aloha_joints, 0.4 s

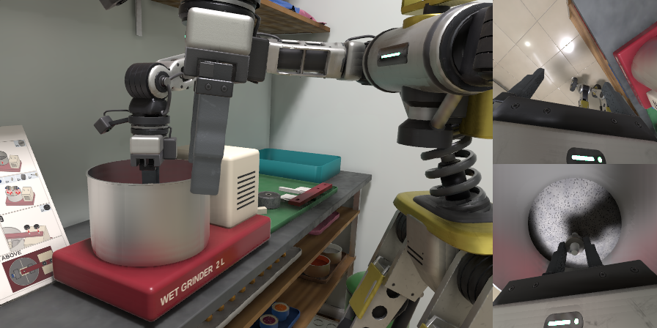R joints 93 2 -108 58 -78 76 53, 527 4 145, 0 0 -100, 3 -100 0, 32. L joints 96 69 -82 108 -88 98 45, 421 331 280, 10 1 -100, 10 -100 0, 110. Torso joints 415. Base. Camera 404 670 348, -7 -98 -20, -100 6 3
[1.678, 1.208, -1.434, 1.892, -1.531, 1.717, 0.783, 1.00, 1.623, 0.035, -1.892, 1.020, -1.353, 1.327, 0.923, 0.29, 0.415, 0.000, 0.000, 0.000]

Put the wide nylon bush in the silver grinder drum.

[1.678, 1.209, -1.434, 1.893, -1.531, 1.716, 0.783, 1.00, 1.559, 0.018, -1.920, 0.988, -1.389, 1.270, 0.919, 0.20, 0.415, 0.000, 0.000, 0.000]
